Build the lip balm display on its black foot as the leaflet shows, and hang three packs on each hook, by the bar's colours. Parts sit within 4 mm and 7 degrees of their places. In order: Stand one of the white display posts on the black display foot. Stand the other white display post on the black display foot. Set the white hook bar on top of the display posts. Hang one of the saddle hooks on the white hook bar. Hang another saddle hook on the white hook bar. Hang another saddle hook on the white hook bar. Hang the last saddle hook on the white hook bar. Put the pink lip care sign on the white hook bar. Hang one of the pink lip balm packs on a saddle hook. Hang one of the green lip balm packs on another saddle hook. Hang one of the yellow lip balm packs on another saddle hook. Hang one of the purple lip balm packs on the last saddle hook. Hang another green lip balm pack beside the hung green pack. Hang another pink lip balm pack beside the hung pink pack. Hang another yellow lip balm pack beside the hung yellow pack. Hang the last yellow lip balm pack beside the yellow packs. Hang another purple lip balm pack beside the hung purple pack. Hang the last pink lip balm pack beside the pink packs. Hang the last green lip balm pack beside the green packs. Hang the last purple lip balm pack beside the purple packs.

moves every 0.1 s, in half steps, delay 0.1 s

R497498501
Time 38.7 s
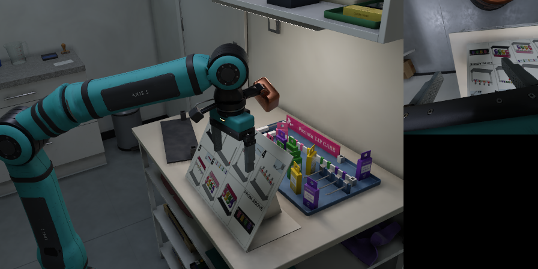C529 R503626442500600500443500582110

E490503
E464511
E431521
E403529
E392532
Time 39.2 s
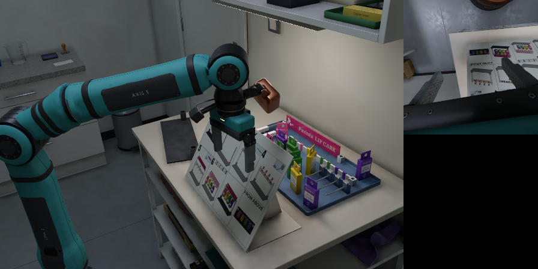C529 R503626442500600500443500582110

E403529
E434520
hold
hold
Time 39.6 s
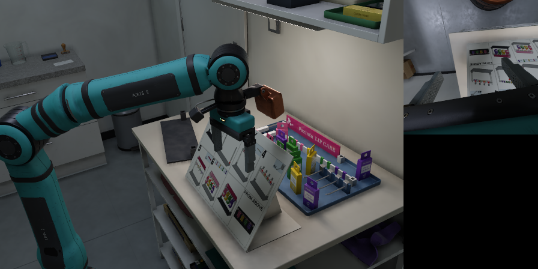C529 R503626442500600500443500582110

hold
hold
hold
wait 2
B506504500
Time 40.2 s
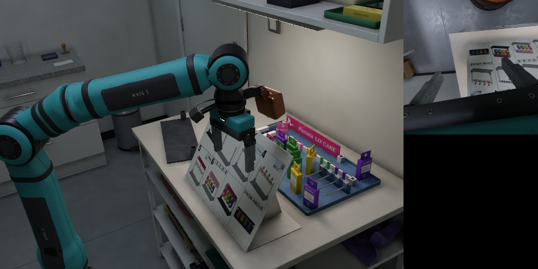C529 R503626442500600500443500582110

B517512500
B531522500
R498498506 B542530500
B548534500
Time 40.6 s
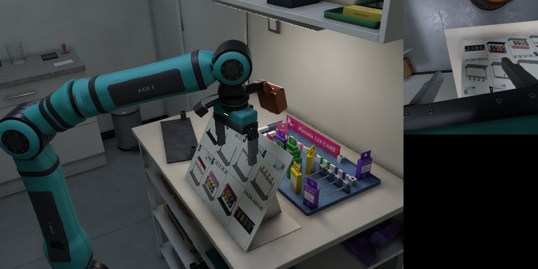C529 R506626451500600500443500582110

B548534499
B544531499
B536526500
B525518500
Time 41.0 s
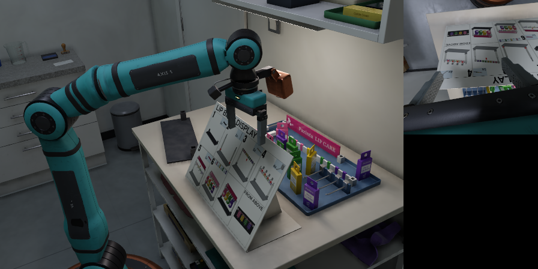C529 R514626473500600500444500583110

hold
hold
hold
hold
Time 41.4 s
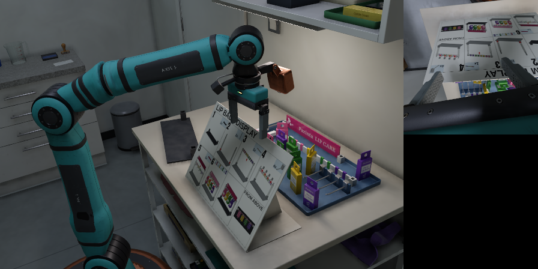C529 R516626478500600500444500583110

hold
hold
hold
R499502523500500500495
R503506548500502500484
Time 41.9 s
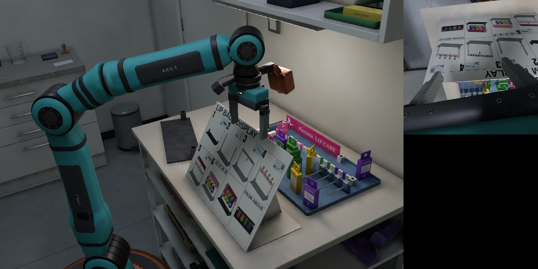C529 R516626478500600500444500583110

R510512589499504502500
R513516616499504502489
R515520635499504502500
R515522641499504502490
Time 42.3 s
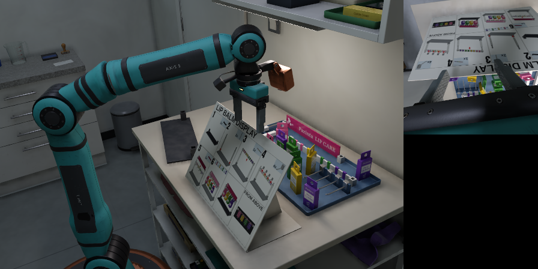C529 R518628489499600499445500583083

R514524643499506502500
R515524643499506502491
R516528643501506503500
R515530643501504503492
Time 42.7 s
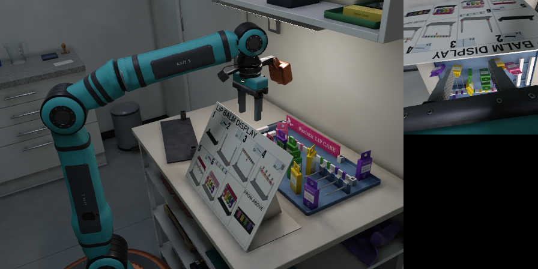C529 R521632513498600498447501585064

R514536642501504503500
R516538640499504502492
R517542640499506502500
R517546637499506502494
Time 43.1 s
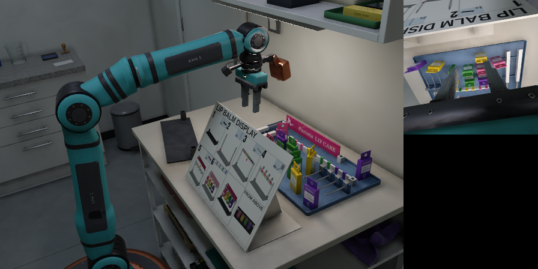C529 R524638537496600497449500586048

R516550636
R514552634501504503495
R514556631501504503500
R514560629501506503496
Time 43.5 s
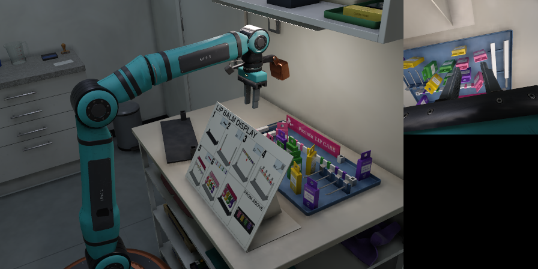C529 R527647560495600496452501588037

R516566622
R513570616500504500500
R512576603499504502500
R511584593499504502494
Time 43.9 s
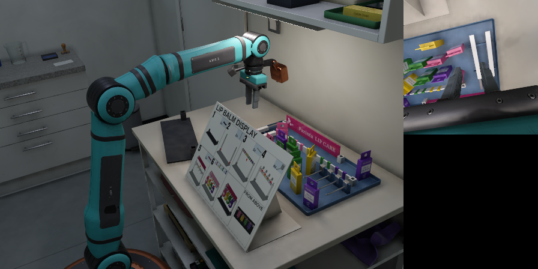C529 R530658581494600496454501589033

R509590574
R506594559502502501500
R503586535
R499572520
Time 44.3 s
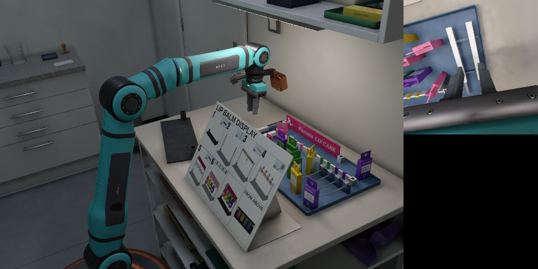C529 R532673595492600495456501590027

R499546506
hold
hold
hold
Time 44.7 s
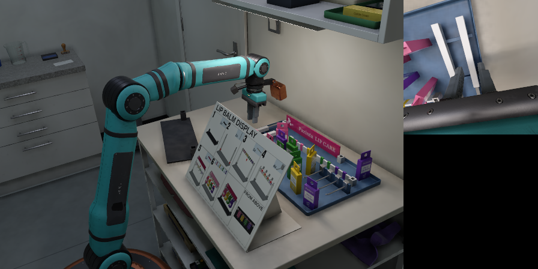C529 R532683598492600496456500590027

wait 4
R499496497
hold
hold
R496512498
R497530496
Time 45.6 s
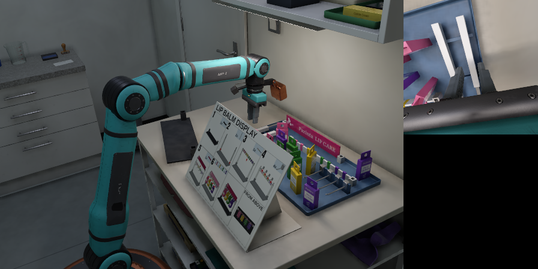C529 R532683598492600496456500590027

R497550496
R498560495
R497558496
R497548496
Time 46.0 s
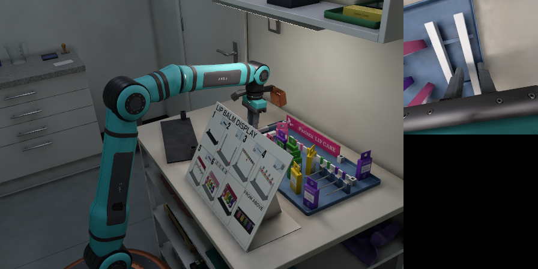C529 R532691597492600496456500590027

R498528499
hold
hold
hold
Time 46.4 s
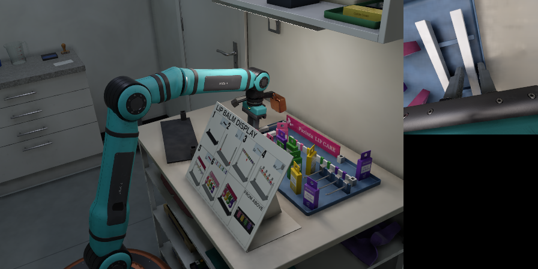C529 R532696597492600496456500590027

R498498499500500500473
hold
hold
hold
hold
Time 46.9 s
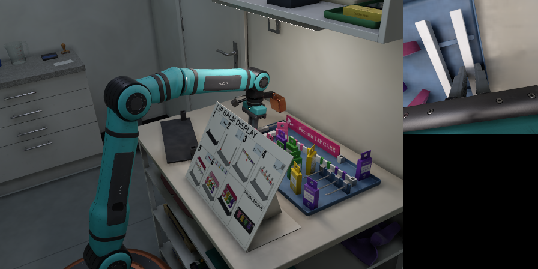C529 R532696597492600496456500590015

hold
R499480497
R496464498
R485448504502502496500
R467446513501502494500
R440446527503506488500
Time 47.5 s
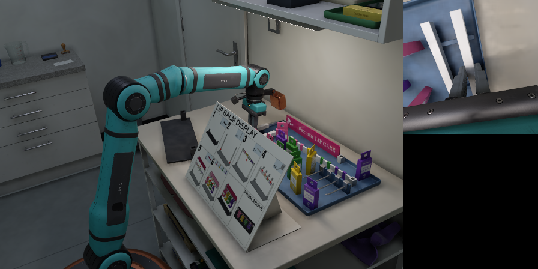C529 R531692597492600496456500590015

R417446535505508485500
R398448543508510479500
R390450545507510479500
R388454547508510477500
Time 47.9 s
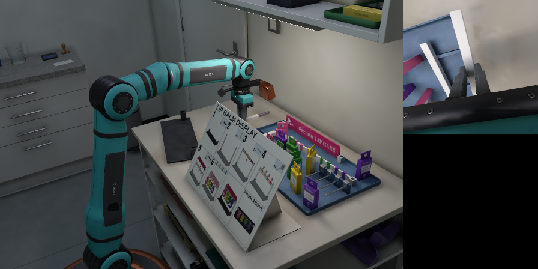C529 R519684602501600499460502592015

R386456550509510478500
R386456549509510478500
R383454548509510478500
R385454548508510477500
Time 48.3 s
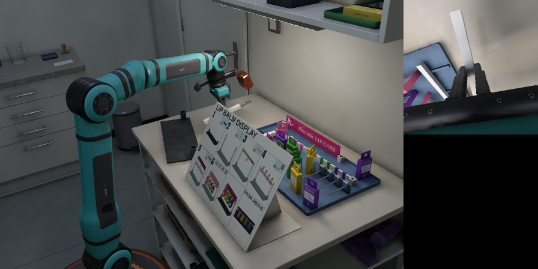C529 R501677611514599502466503594015

R384454549508510477500
R383454548507510477500
R383454548509510478500
R382454547508512479500
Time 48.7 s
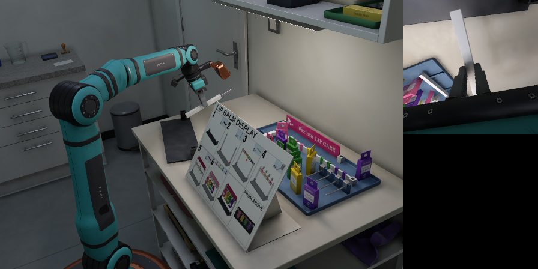C529 R481669619528596505472503596015

R384454547508512479500
R385454547507510479500
R389456546507510479500
R406462539508508481500
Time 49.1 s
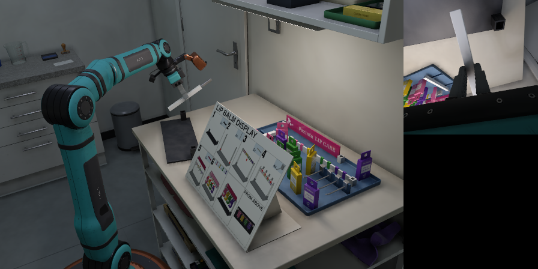C529 R462662628541591507479502598015

R427470528505506487500
R459480515503504493500
hold
hold
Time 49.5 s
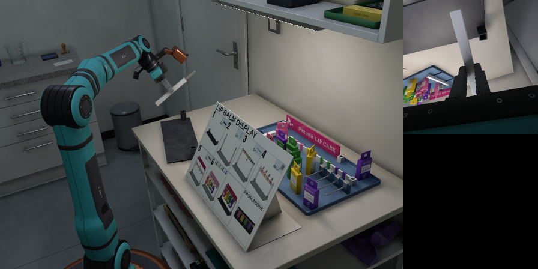C529 R448657633549587508483500599015

hold
hold
hold
R499498496
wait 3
R504498501501500492500
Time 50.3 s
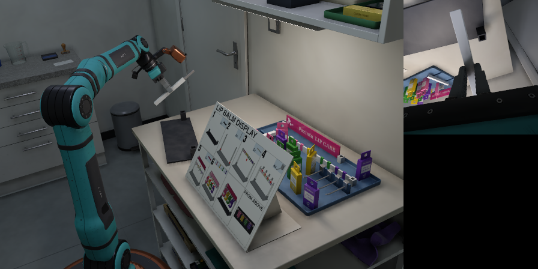C529 R447657634549587508484500599015

R508500503503500484500
R511502510505500470500
R514504514507498461500
R517504519508498455500
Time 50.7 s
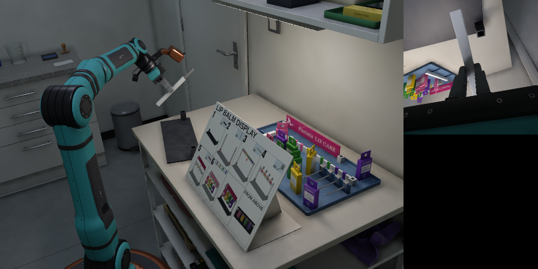C529 R449657635558581509484500599015

R517506521508498453500
R517506519510500453500
R517504519510500451500
R517504519508500451500
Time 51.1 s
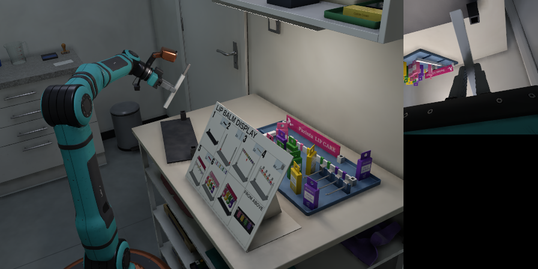C529 R452659639578562513483500599015

R515504519508500451500
R515506521508500451500
R513508518508500453500
R513510518508500453500
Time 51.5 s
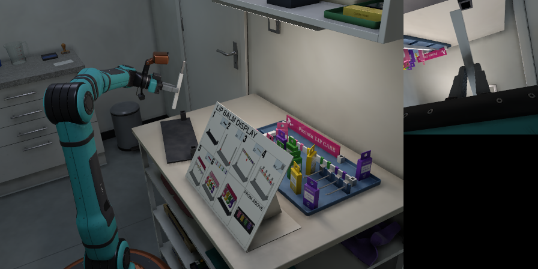C529 R455660642592537515483500599015

R511514516508500455500
R508516514506500463500
R505518509504498474500
R501512504
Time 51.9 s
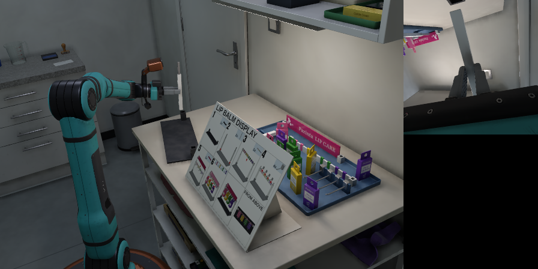C529 R457663645598513516483500599015

R500506498
hold
hold
hold
hold
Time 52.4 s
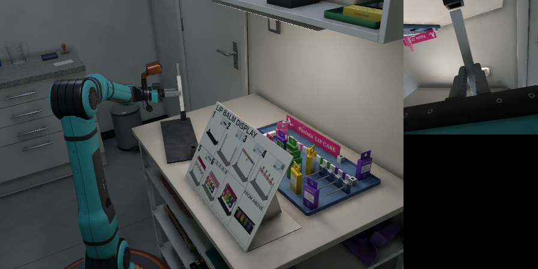C529 R457664646598509517483500598015

R500502498
R500506498
R500510498500502498500
R501510496
R501510496
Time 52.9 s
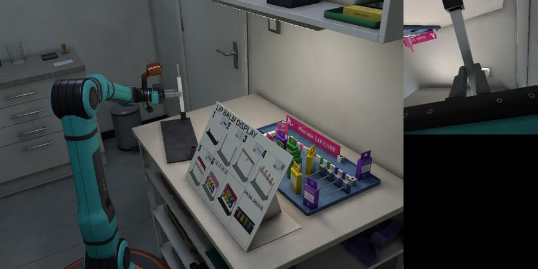C529 R457666646598509517483500599015

R501510496500500500500
R500512498
R500514498
R498512498
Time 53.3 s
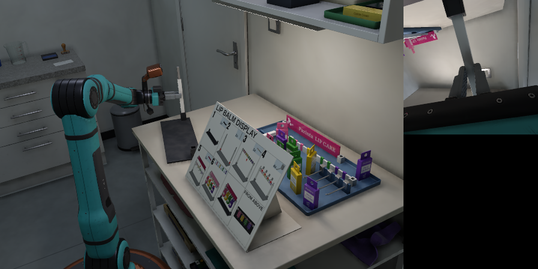C529 R457668646598509517483500599015

R499510496
R499510496
R501510496
R500510498
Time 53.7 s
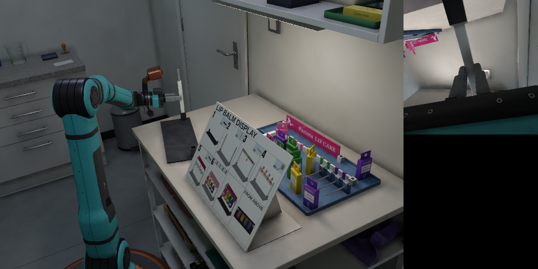C529 R457671646598509517483500599015

R500510498
R498510498
R499510496
R499512496
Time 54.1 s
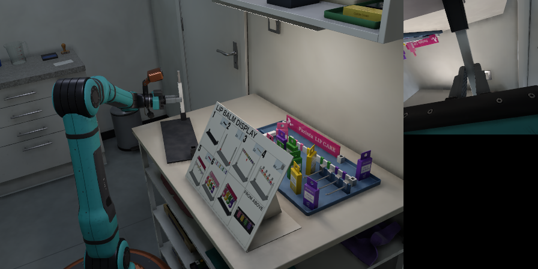C529 R457673646598509517483500599015

R500512498
R500512498
R500510498
hold
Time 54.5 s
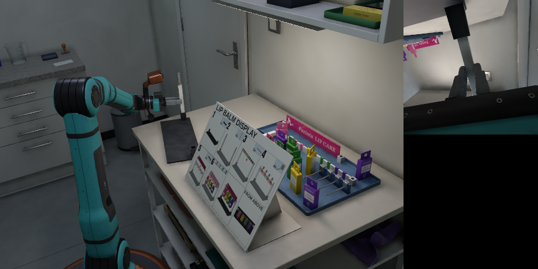C529 R457675646598509517483500599015

hold
hold
hold
R499498496500500500512
hold
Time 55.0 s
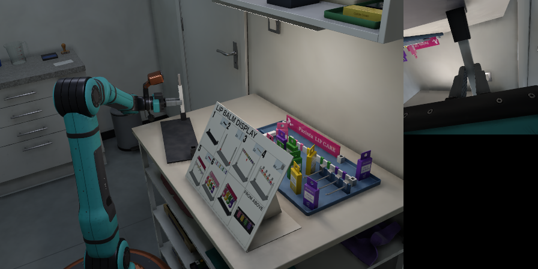C529 R457676646598509517483500599015

hold
R500498498
hold
hold
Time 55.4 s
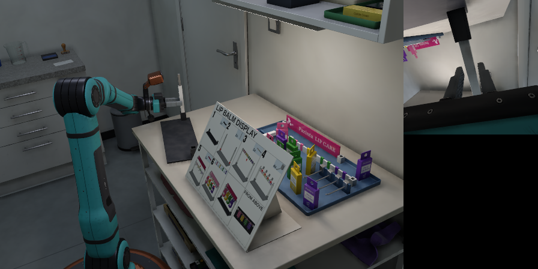C529 R457676646598509517483501599027

hold
hold
R485482495
R471466491
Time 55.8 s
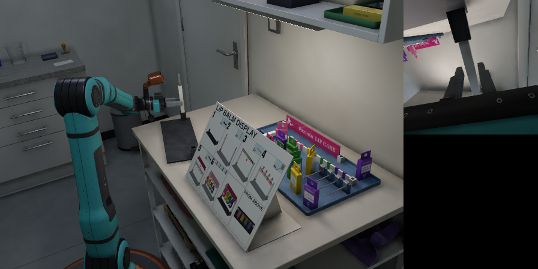C529 R457676646598509517483501599027

R462446485500500502500
R463434479497500508500
R476416465493500517500
R488402449487500528500
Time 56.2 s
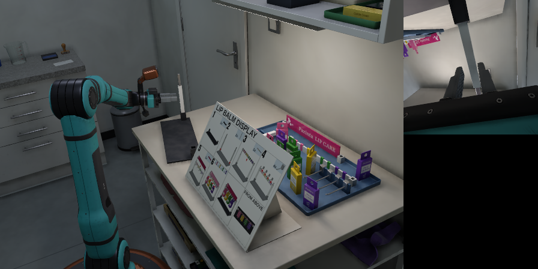C529 R451668644598511516483501599027

R507398434484498536500
R523406423483498542500
R545430414484498544500
R565454408487500547500
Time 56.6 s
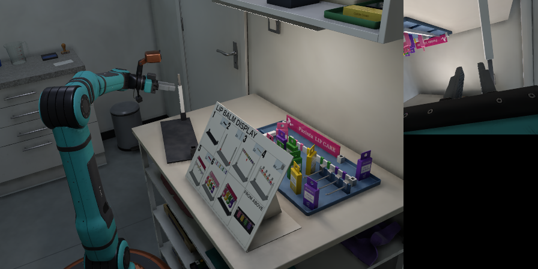C529 R453652633593532515482507598027

R588484413490500545500
R601506422491500545500
R611524434489498545500
R614532442489496545500
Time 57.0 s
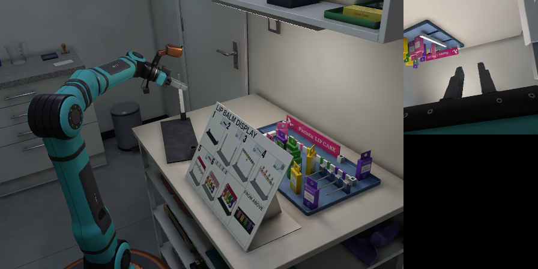C529 R467650620581557512480508598027

R618538447488494545500
R617540453490494545500
R618542457489494545500
R618544460488492545500
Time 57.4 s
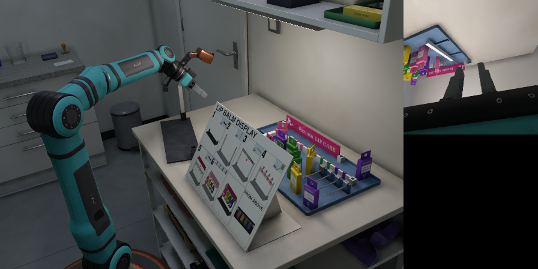C529 R487657611563577510474509596027

R616542462488492544500
R618544462489492545500
R617544461488492544500
R616544461487492544500
